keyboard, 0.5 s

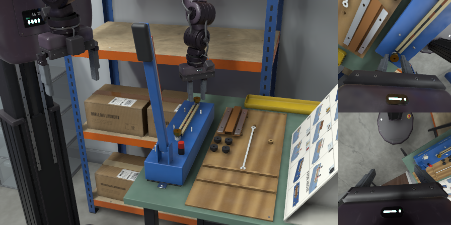R -232 352 843, 0 100 0, 72 0 69, 110. L 76 582 1232, 0 100 0, -96 0 -29, 33. Base. Camera 676, -1 46 89, 100 3 0

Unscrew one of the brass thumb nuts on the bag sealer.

L> e46 x19
